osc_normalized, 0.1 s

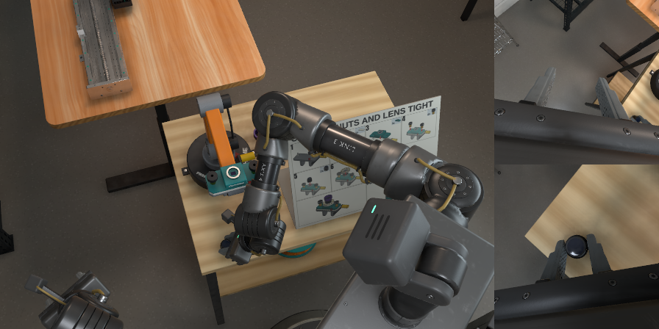R 449 -50 27, 51 15 -85, 29 -96 0, 30. L 547 293 357, 64 -7 -77, -10 -99 0, 60. Base. Camera 125 286 1308, 29 -39 -87, -79 -61 0

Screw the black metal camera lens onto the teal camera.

[-0.010, -0.005, 0.069, 0.000, 0.000, 0.000, 0.99, 0.000, 0.000, 0.000, 0.000, 0.000, 0.000, -0.09, 0.000, 0.000, 0.000]
